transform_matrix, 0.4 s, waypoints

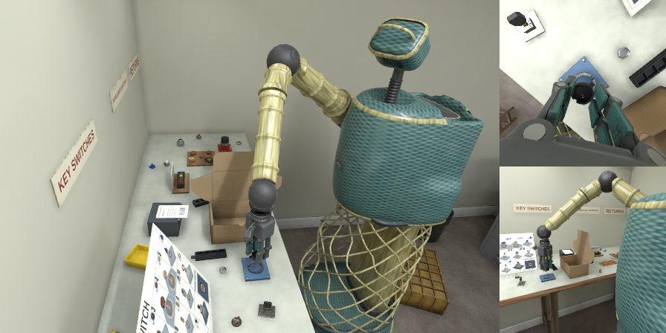R 601 310 87, 0 -1 -100, 52 -86 0, 35. Base. Camera 806 1048 850, -18 -85 -50, -98 18 5
matrix: 0.857 0.515 -0.002 0.601 0.515 -0.857 -0.007 0.310 -0.005 0.005 -1.000 0.087; gripper: 0.035
base: 0.000 0.000 0.000

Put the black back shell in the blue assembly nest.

matrix: 0.860 0.511 0.000 0.599 0.511 -0.860 0.001 0.311 0.000 -0.001 -1.000 0.055; gripper: 0.031
base: 0.000 0.000 0.001
